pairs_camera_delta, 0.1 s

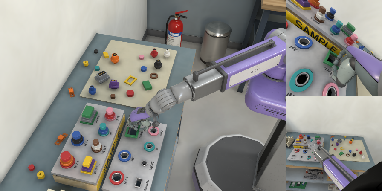R -21 151 1301, 3 73 68, -96 -18 23, 0, tips 17 38 104, 20 55 103, 7 33 77, -8 29 70, -17 31 62. Base. Camera 1086, 1 -69 -72

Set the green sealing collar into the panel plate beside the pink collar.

position x=+0 y=+3 z=+3 rotation rx=-2.0 ry=+0.3 rz=+3.1 grip=+1 thumb thumb_x=+1 thumb_y=+3 thumb_z=-2 index index_x=+0 index_y=-2 index_z=-1 middle middle_x=+0 middle_y=+0 middle_z=+0 ring ring_x=+0 ring_y=+0 ring_z=-1 little little_x=+1 little_y=+0 little_z=+1 | base forward=+0 left=+0 turn_left=+0.0
